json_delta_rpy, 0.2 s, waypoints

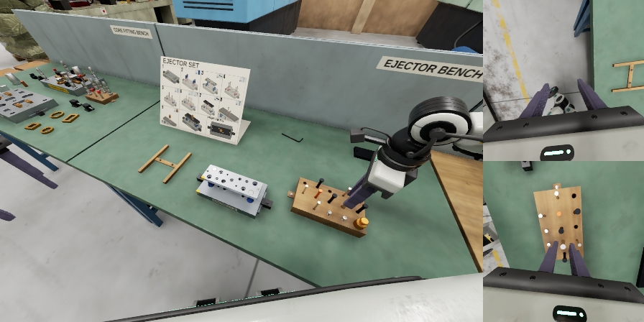R 327 -342 85, 1 0 -100, 70 -71 0, 29. L 376 441 171, 0 0 -100, 87 -50 0, 72. Base. Head -7 49. Camera 148 -9 495, 65 -8 -75, -12 -99 0

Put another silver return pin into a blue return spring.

{"right": {"position": {"x": 0.2, "y": -0.2, "z": -0.1}, "grip": 0.00}, "left": {"position": {"x": 0.2, "y": 0.1, "z": -0.2}, "rotation": {"roll": 0.1, "pitch": 0.1, "yaw": -0.8}}, "base": {"forward": -0.2, "left": 0.1, "turn_left": 0.0}, "head": {"pan": 0.6, "tilt": -0.2}}
